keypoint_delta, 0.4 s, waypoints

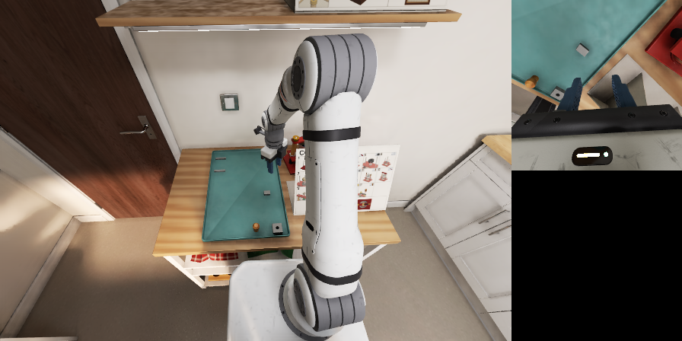R 80 603 533, 9 99 -7, 66 -1 76, 46. Base. Head -2 50. Camera 1638, 0 76 65, 100 0 0

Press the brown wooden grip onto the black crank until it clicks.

R433558390510494477526494460 B500500500
